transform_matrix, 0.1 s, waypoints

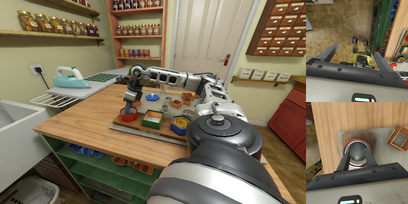R 429 -398 89, 32 14 -94, 40 -92 0, 43. L 366 169 456, 0 0 -100, 0 -100 0, 110. Base. Head -59 30. Camera 86 -78 385, 44 -75 -49, -86 -51 0
right matrix: 0.858 0.402 0.319 0.429 0.377 -0.916 0.138 -0.398 0.348 0.002 -0.938 0.089; gripper: 0.043
left matrix: 1.000 0.002 0.002 0.366 0.002 -1.000 -0.001 0.169 0.002 0.001 -1.000 0.456; gripper: 0.110
base: 0.000 0.000 0.000
head: -1.034 0.517

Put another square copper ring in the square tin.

right matrix: 0.864 0.397 0.311 0.405 0.373 -0.918 0.135 -0.446 0.339 0.000 -0.941 0.109; gripper: 0.032
left matrix: 1.000 0.002 0.002 0.366 0.002 -1.000 -0.001 0.170 0.002 0.001 -1.000 0.456
base: 0.000 0.000 0.001
head: -1.017 0.513
